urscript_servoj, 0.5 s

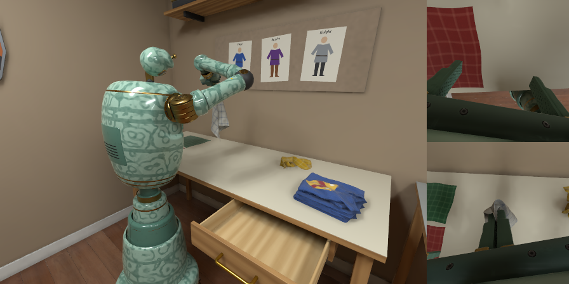R joints 118 25 -73 111 115 -121 108, 493 -54 1267, 70 10 -71, 25 -96 12, 2. L joints 77 54 -64 120 132 -129 94, 415 240 1010, -1 -2 -100, -26 -96 2, 108. Torso joints 331. Base. Camera -498 -884 1320, 72 63 -29, 65 -76 -1
servoj([2.0570, 0.4371, -1.2681, 1.9437, 2.0023, -2.1193, 1.8770]) # right
rq_move(251) # right
servoj([1.3432, 0.9442, -1.1170, 2.0958, 2.2986, -2.2580, 1.6426]) # left
rq_move(5) # left
set_torso([0.331])
set_base([0.000, 0.000, 0.0000])

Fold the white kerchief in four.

rq_move(247) # right
servoj([1.3431, 0.9447, -1.1169, 2.0967, 2.2984, -2.2578, 1.6428]) # left
set_base([0.005, 0.003, 0.0000])
